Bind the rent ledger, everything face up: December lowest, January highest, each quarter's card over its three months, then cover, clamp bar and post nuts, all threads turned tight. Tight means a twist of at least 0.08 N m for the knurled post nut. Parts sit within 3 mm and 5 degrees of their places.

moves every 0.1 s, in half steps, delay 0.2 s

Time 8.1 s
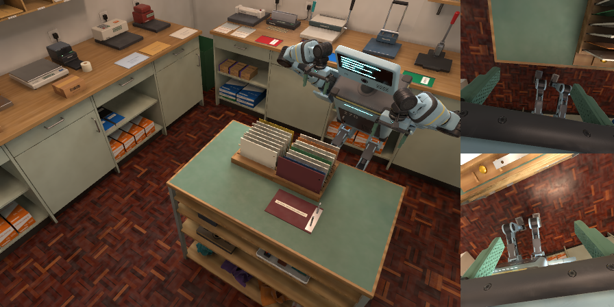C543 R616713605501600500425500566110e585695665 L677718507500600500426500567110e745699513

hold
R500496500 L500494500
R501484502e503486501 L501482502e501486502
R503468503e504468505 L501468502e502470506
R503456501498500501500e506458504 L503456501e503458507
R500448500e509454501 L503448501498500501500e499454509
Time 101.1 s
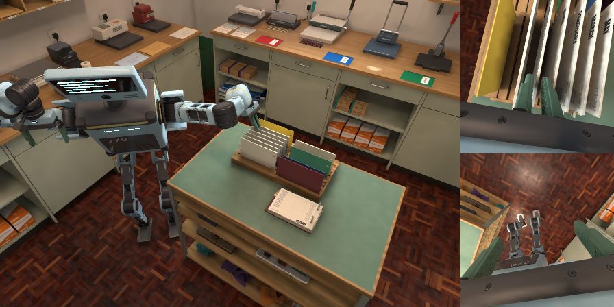C543 R337683462500600501401500484110e272665481 L541750566542586472445500416013e499684509

L500524500
hold
L500500500
L500500500500500500487
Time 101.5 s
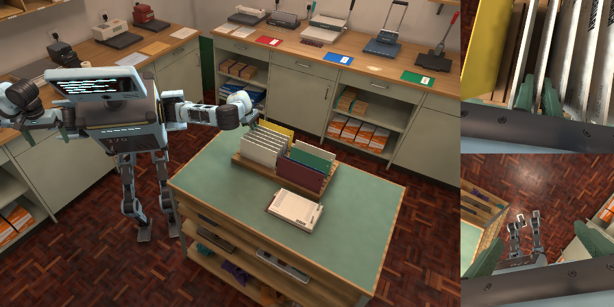C543 R337683462500600501401500484110e272665481 L540759566542586473445500416013e501688510

hold
hold
hold
hold
hold
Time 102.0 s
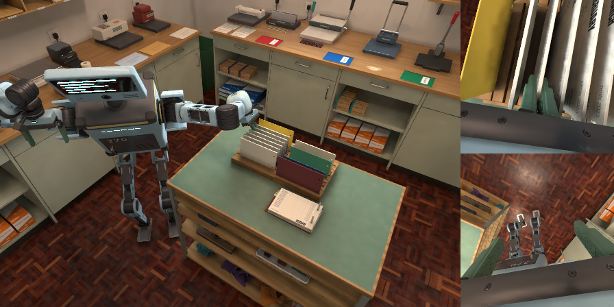C543 R337683462500600501401500484110e272665481 L540759566542586472445500416004e501688510

L500470500e492486495
L500440500e485476493
L500420500
L500414500
L500412500
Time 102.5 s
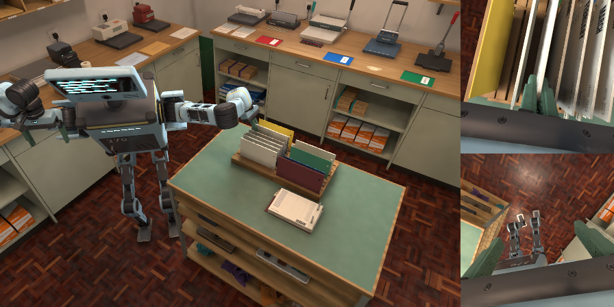C543 R337683462500600501401500484110e272665481 L540751566542587473445500416004e500685509

L500414500
L500422500
L500438500
L500464500
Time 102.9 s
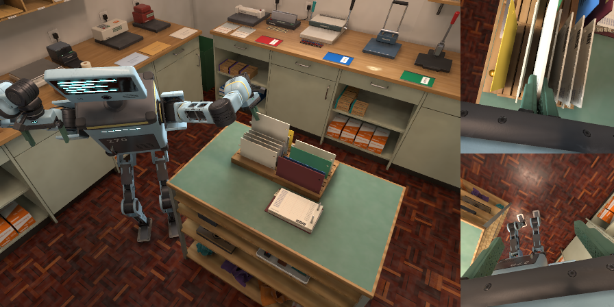C543 R337683462500600501401500484110e272665481 L540732566542587473445500416004e496680508

L502488499
hold
hold
L501476487505500496500
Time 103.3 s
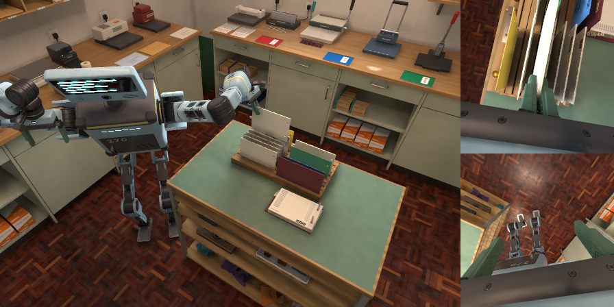C543 R337683462500600501401500484110e272665481 L540725566542586473445500416004e495678508

L506456470510500494500
L511462444520502490500
L518480423527502486500
L520488413531502482500
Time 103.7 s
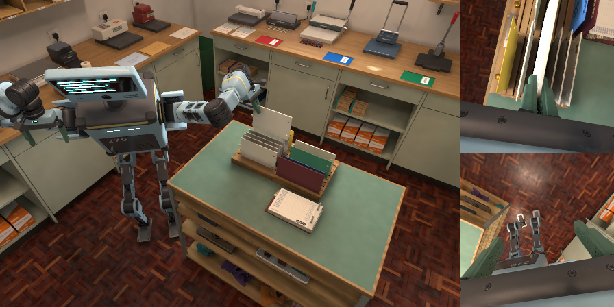C543 R337683462500600501401500484110e272665481 L541720562545587478445506417004e491678504

L520490411531502482500
L520490411530502482500e419576433
L520492411530504482500e422578446
L519496409531504482500e427582459
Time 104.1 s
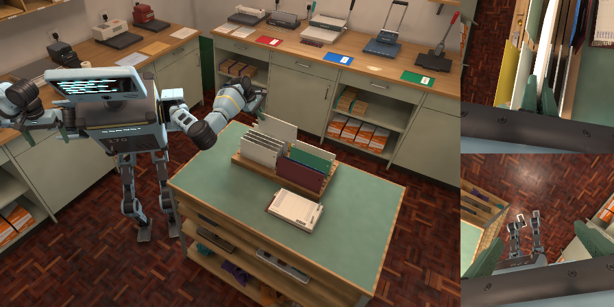C543 R337683462500600501401500484110e272665481 L545717543555583497447533422004e476692486

L520500407531504482500
L520504407531502482500
L520508407530502482500
L519512405530504482500
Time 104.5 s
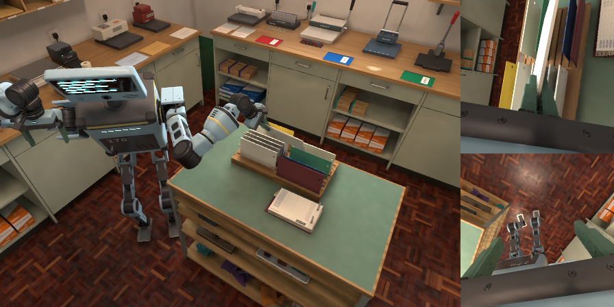C543 R337683462500600501401500484110e272665481 L550717523566574515451557434004e460710476

L519514403531504482500
L519520403530504484500
L519524405530506484500
L519530409530506482500
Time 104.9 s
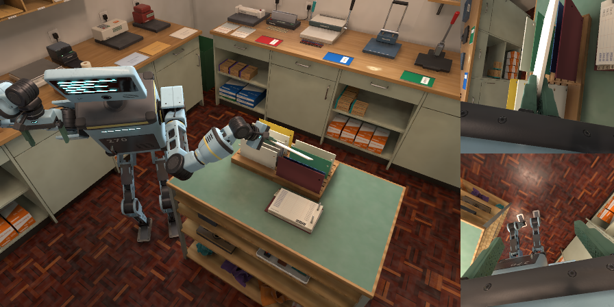C543 R337683462500600501401500484110e272665481 L554720502575559530459577451004e450729476

L518538412530504482500
L517550416530504482500
L515562426528504485500
L513574437527504486500e510550526
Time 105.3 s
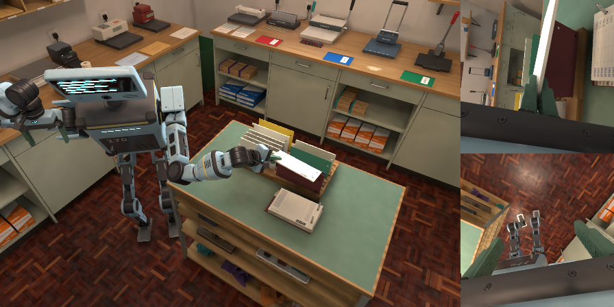C543 R337683462500600501401500484110e272665481 L558727482582541539468590471004e449742479

L510582449525504486500e513548529
L508588459523502487500e518548531
L507586467521502488500e522540530
L506570476517502489500
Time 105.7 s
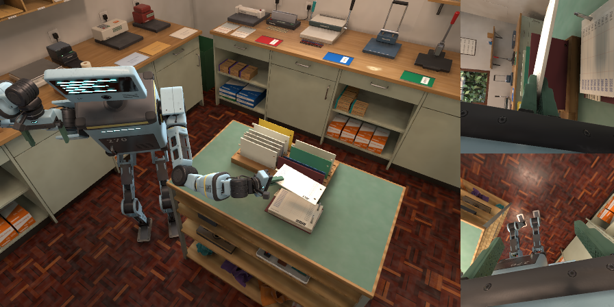C543 R337683462500600501401500484110e272665481 L560744469587524544478597491004e452754485

L504548481510502494500
L501526491506502498500
hold
hold
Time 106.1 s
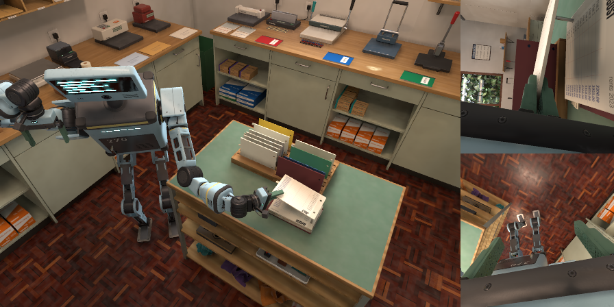C543 R338683462500600501401500484110e272665481 L561758464588513545484599502004e456760491

hold
hold
hold
L502506499501498497500
L502512499
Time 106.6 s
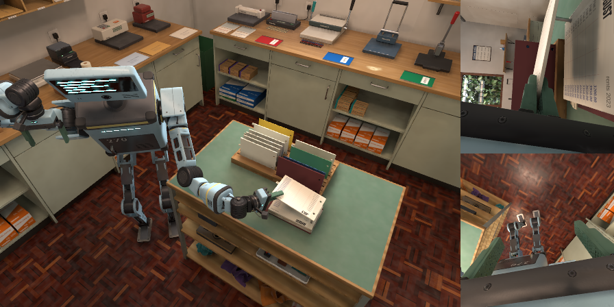C543 R337683462500600501401500484110e272665481 L561758464589513545484599503004e456761491

L503518501
L501524502500498500500
L500534500
L499540498
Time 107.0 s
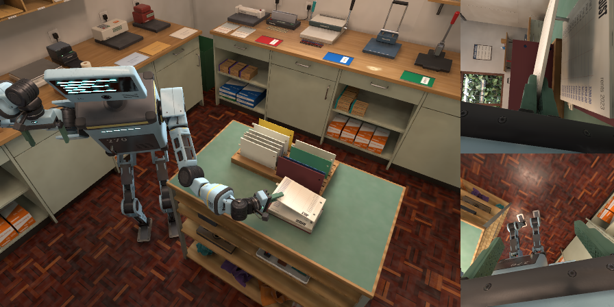C543 R337683462500600501401500484110e272665481 L562761464588512546485599503004e458761492

L500544500
L503540501500500500532
L501524502
L500510500
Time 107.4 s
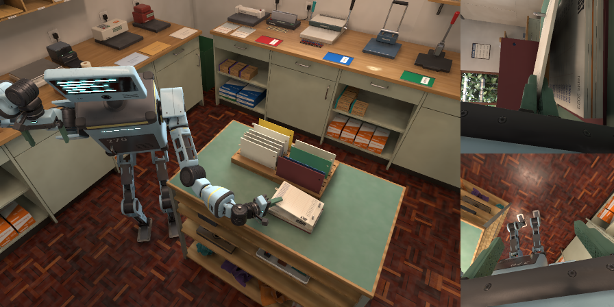C543 R337683462500600501401500484110e272665481 L561770464588512546485599503004e459762494

hold
hold
L500498500
hold
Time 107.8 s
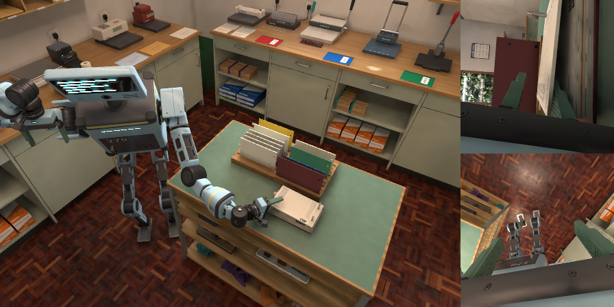C543 R337683462500600501401500484110e272665481 L562772464588512546485599503036e460763494

hold
hold
L468500484
L436500467
L419500456e446498482
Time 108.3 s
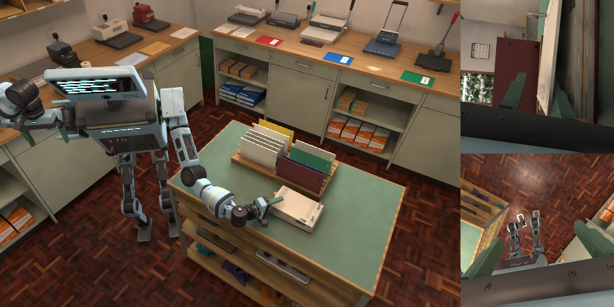C543 R337683462500600501401500484110e272665481 L561772464588512547485599503036e460763494

L423494461498500501500
L445470480494500502500
L474440504491498505500
L493416520486498508500
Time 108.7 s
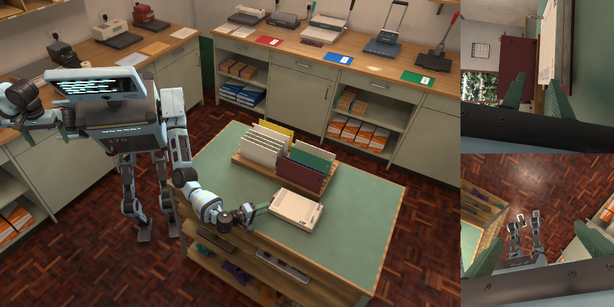C543 R337683462500600501401500484110e272665481 L545771455588513546484599502036e450763491

L499404526484498508477
L501400532482498509500
L503402535480498510500e480454471
L504410550478494510500e485450472
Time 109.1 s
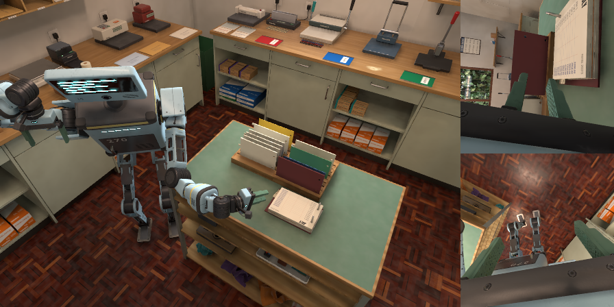C543 R337683462500600501401500484110e272665481 L543752460586523545478597491023e443760488

L504422567476490511500e491454476
L504440584472488511500
L506454594470486511500
L506466600470486511500
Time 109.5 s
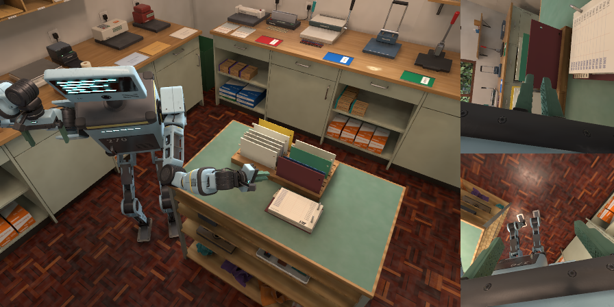C543 R337683462500600501401500484110e272665481 L544734472582538543471592473013e439750482

L505472603470484511500
L505474603471484513500
L505476603471486513500
L505480603468490512500e537434486
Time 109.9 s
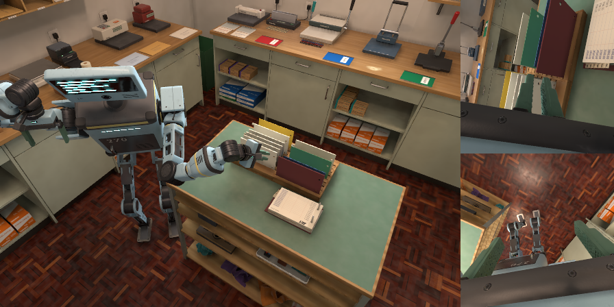C543 R337683462500600501401500484110e272665481 L545727494573555541468580450013e441742478

L508484604468492512500
L508488604469494514500
L507492602469498514500
L507496602469502514500
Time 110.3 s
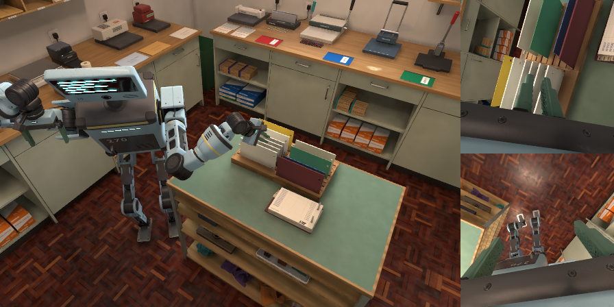C543 R337683462500600501401500484110e272665481 L546723517564571531465562430013e450728475

L507498602469504514500
L507500602467506515500
L506504600466508513500
L506506600466510513500
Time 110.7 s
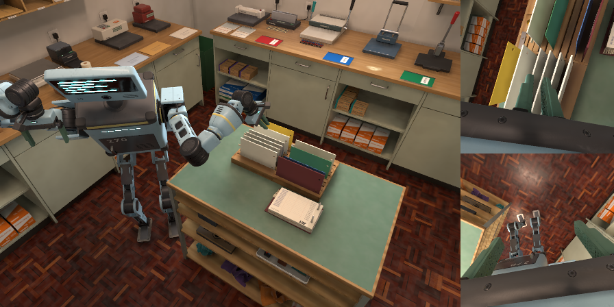C543 R337683462500600501401500484110e272665481 L548722539556582511458540418013e467709479

L505508599469512514500
L505518599471510513500
L505530597474506510500
L507546591483504506500e566478601
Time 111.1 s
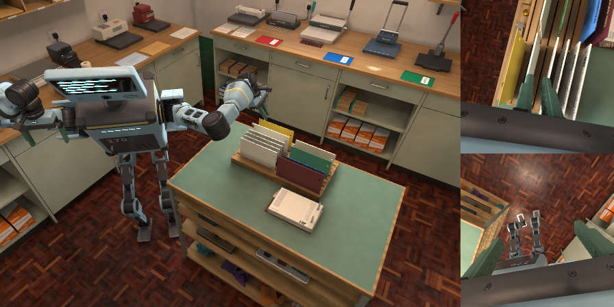C543 R337683462500600501401500484110e272665481 L549723561547587485448514416013e490689497

L507558581491502504500
L504556561494500502500
L503542542
L502522521
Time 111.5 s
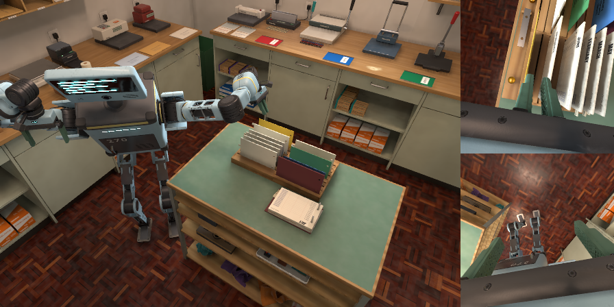C543 R337683462500600501401500484110e272665481 L551734579542586473446501416013e505684519

L500506504500500500500
hold
hold
L501526502
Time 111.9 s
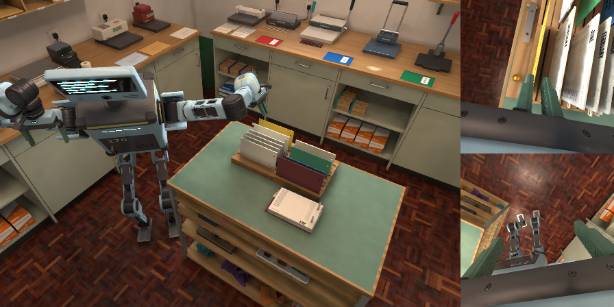C543 R337683462500600501401500484110e272665481 L551738583542586472446500416013e508685524

L500554504
L500572504
L499578503
L498566501
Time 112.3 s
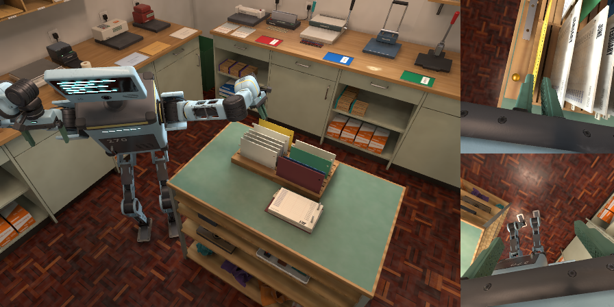C543 R337683462500600501401500484110e272665481 L551746584542586472446500416013e509687525

L500548500
L500524500
hold
hold
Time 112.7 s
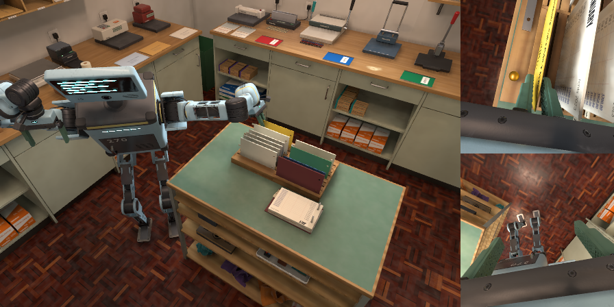C543 R337683462500600501401500484110e272665481 L551759584542586473446500416013e511690527

L499500498501500502487
hold
hold
hold
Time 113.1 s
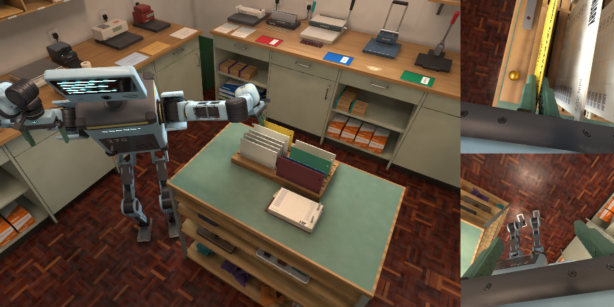C543 R337683462500600501401500484110e272665481 L551759584542587473446500416002e511691527

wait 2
L500466500
L500430500
L500410500e488474490
L500406500
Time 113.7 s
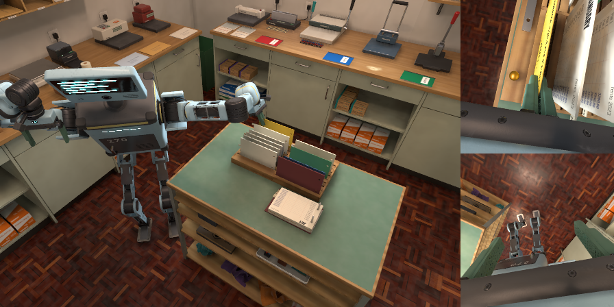C543 R338683462500600501401500484110e272665481 L551754584542587473446500416001e511690526

L500412500
L500428500
L500460500
L502488499
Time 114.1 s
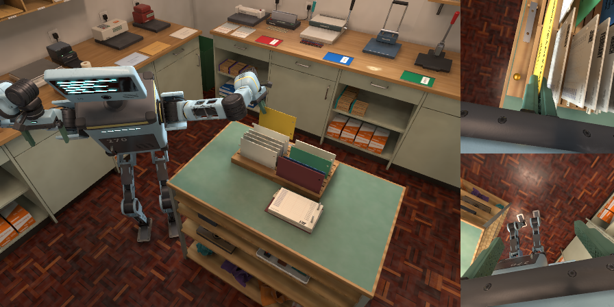C543 R337683462500600501401500484110e272665481 L551734584542587473446500416001e508685524

hold
hold
hold
hold
L503488473510498494500
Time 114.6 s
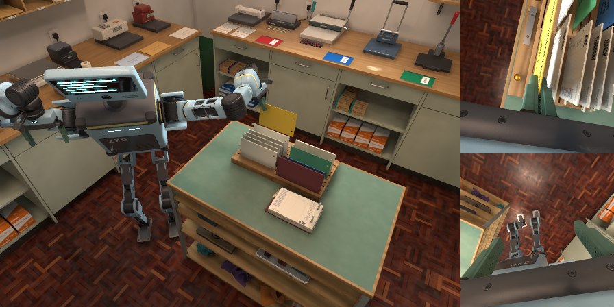C543 R337683462500600501401500484110e272665481 L551731584542587473446500416001e508684524

L508474441522498490500
L507466418529498487500
L507464412531496486500
L509464411530496484500
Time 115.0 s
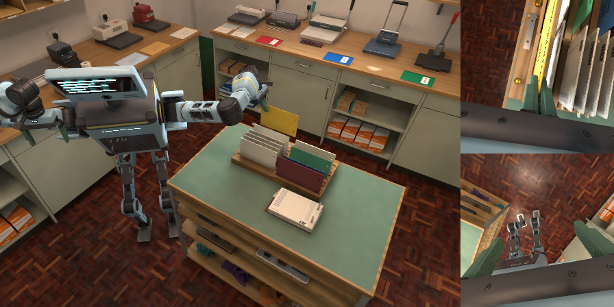C543 R337683462500600501401500484110e272665481 L552728576546587483447512416001e504685515

L511464410532496483500
L510464408532496483500
L509466407533498485500
L509472407533500485500e422570446
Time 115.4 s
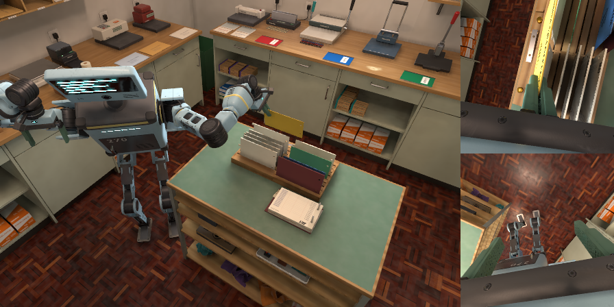C543 R337683462500600501401500484110e272665481 L554720556557582505452538421001e487695492

L510478404532500483500
L510486402530502484500
L509494400530504484500
L509504400528504485500
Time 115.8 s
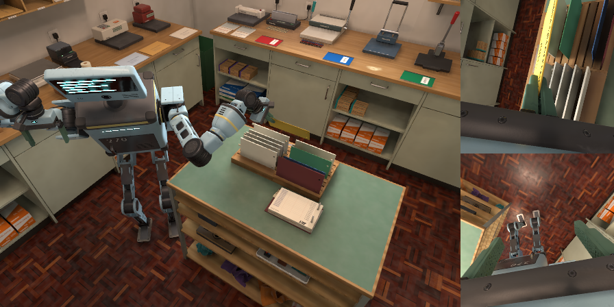C543 R337683462500600501401500484110e272665481 L556715535566571525459561433001e470711480

L510512402528504485500
L510520402528506485500
L510526402527508487500
L509530405525510488500
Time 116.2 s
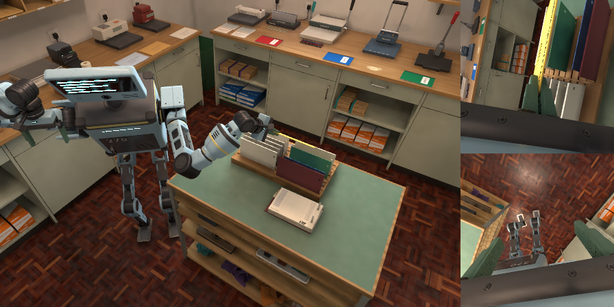C543 R337683462500600501401500484110e272665481 L558716513574556537465579449001e458729478

L509532405525510488500e479550512
L509538407525508488500e486546514
L508544409525508488500e494546519
L507556418525506488500e500548523
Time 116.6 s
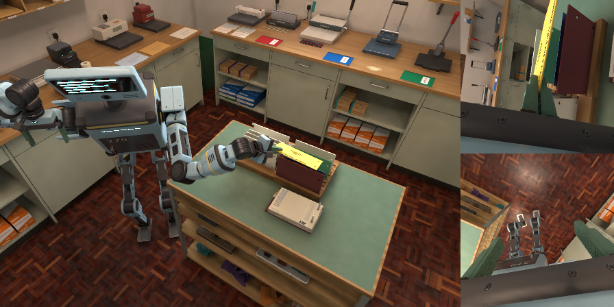C543 R337683462500600501401500484110e272665481 L559723492581541542470590469001e453742480

L506566427523506487500e505546524
L506578438521506488500
L505582447520504490500
L503588458516502492500
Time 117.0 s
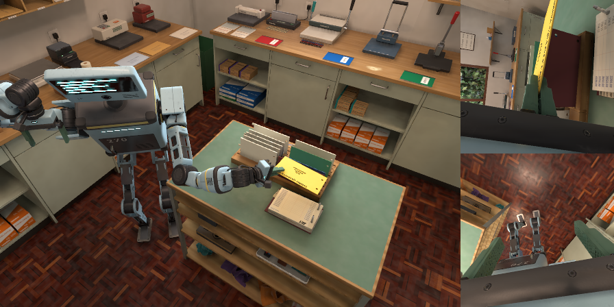C543 R337683462500600501401500484110e272665481 L561736475586525545478597487001e452752485

L502588465514502492500
L503572473510502494500
L502550482507502495500
L501526491504500499500
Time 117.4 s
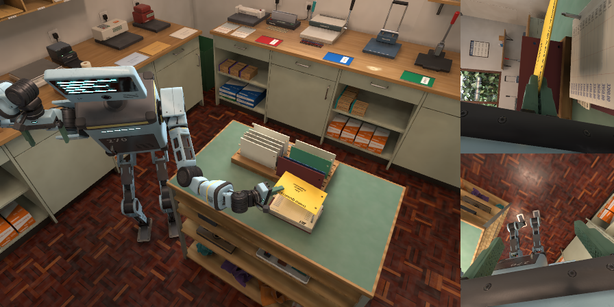C543 R337683462500600501401500484110e272665481 L561755466588514546484599500001e456760491

L501508497502500499500
L500498500
hold
hold
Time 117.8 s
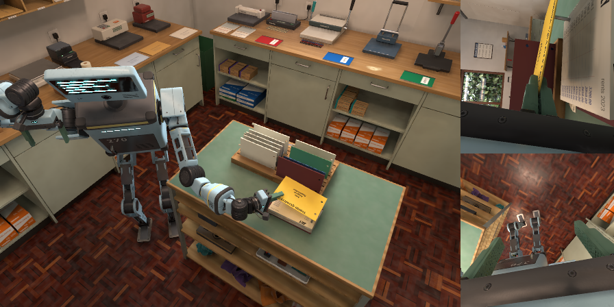C543 R337683462500600501401500484110e272665481 L562760464588511546486599502001e459761492

L496504500
L493510498
L494516500502500499500
L496522501
L498530501
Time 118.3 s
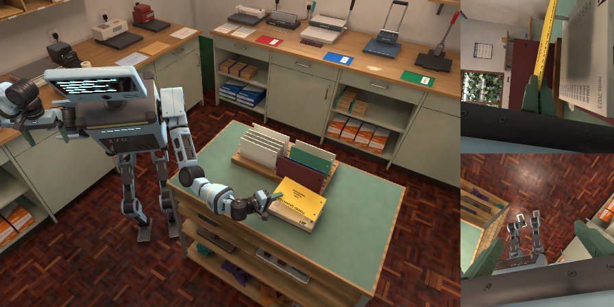C543 R337683462500600501401500484110e272665481 L561761464588512546486599502001e458762493

L500536500
L500542500
L500538500500500500526
L500522500
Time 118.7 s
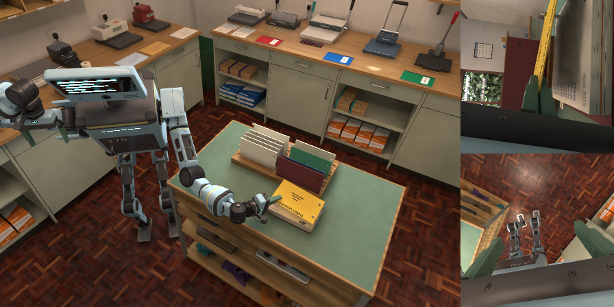C543 R337683462500600501401500484110e272665481 L560767464588511546486599503001e459764494

hold
L500500500
hold
hold
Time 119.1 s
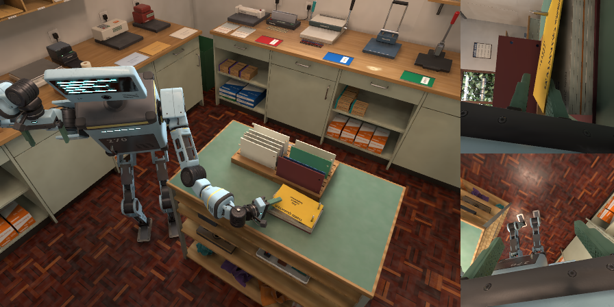C543 R337683462500600501401500484110e272665481 L560772464588511546487599503027e460764495

hold
L468500482e476496488
L435500465
L416498455
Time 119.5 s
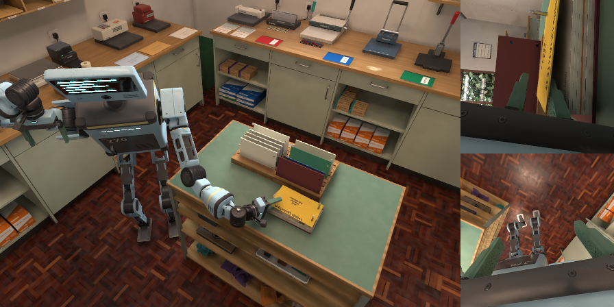C543 R337683462500600501401500484110e272665481 L560772464588511546486599503027e460764495

L420492460498500501500
L447464478493498503500
L475434497488498507500
L493410509484498508500
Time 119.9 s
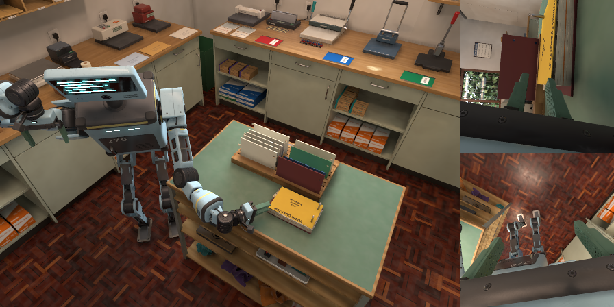C543 R337683462500600501401500484110e272665481 L545772456588511546486599502027e450764492

L497400514483498511486e472462470
L499394515483498511500e476452466
L498394518480498510500e485448467
L499400530478496510500e489446470
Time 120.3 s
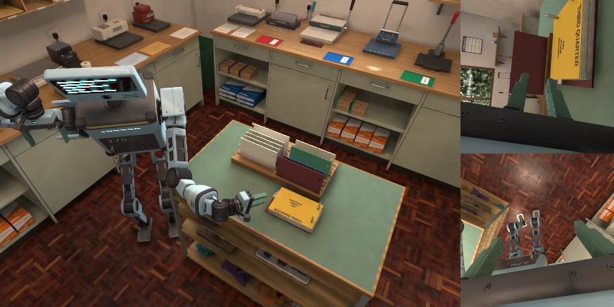C543 R337683462500600501401500484110e272665481 L541754457586522545480598491022e443759487

L498406546476494511500
L496420563473490513500
L496434581468488512500
L495448594468486512500
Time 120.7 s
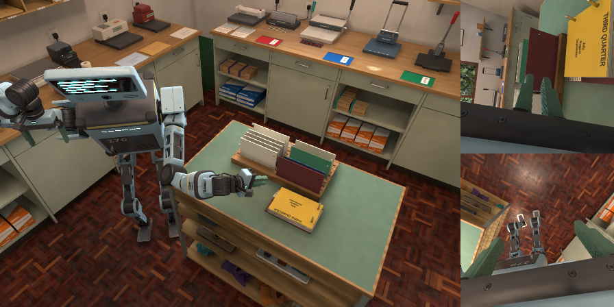C543 R337683462500600501401500484110e272665481 L541732463583537543472593475013e440747480

L494460601469484514500
L494468603469484514500
L494472603469486514500
L495478605467490515500e521436488
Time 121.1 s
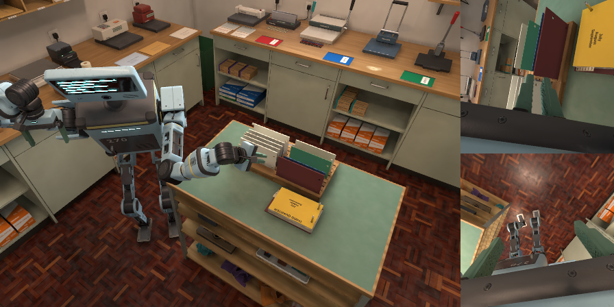C543 R337683462500600501401500484110e272665481 L540720483574555539467580451013e440737477

L495482605467492515500e526428490
L495490605467496515500
L495496605467500515500
L495500605467504515500
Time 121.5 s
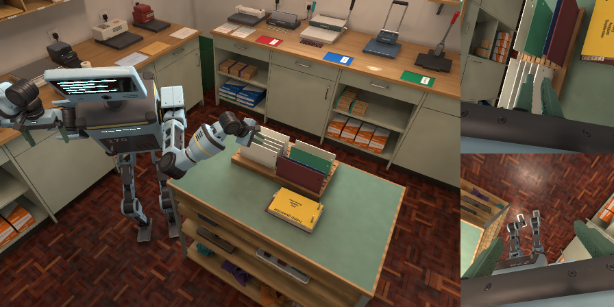C543 R337683462500600501401500484110e272665481 L539715506564571529464562430013e445723474

L495504605467506515500
L495512605469508514500
L495520600469510514500
L496534596469510514500
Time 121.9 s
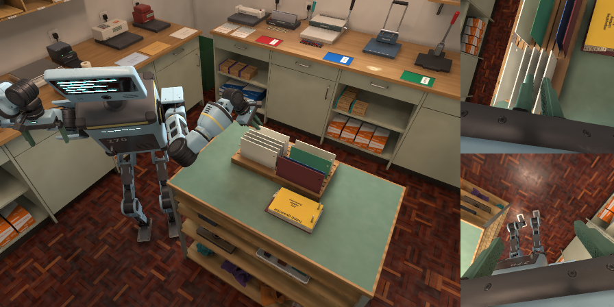C543 R337683462500600501401500484110e272665481 L538714529556582508456538418013e458704476

L494550590471510513500
L496568579475506512500
L496578563480504510500
L496570545488502507500
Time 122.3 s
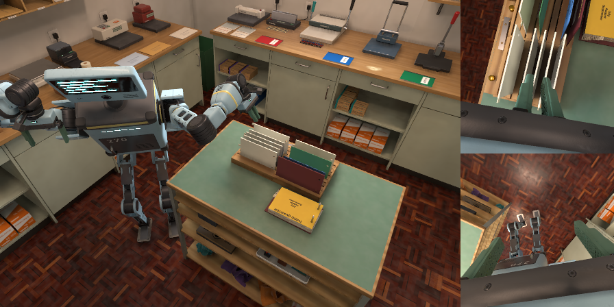C543 R337683462500600501401500484110e272665481 L537722550547587484447513416013e478685490

L497554527493500505500
L498528511
L499508503
L500500500500500500500
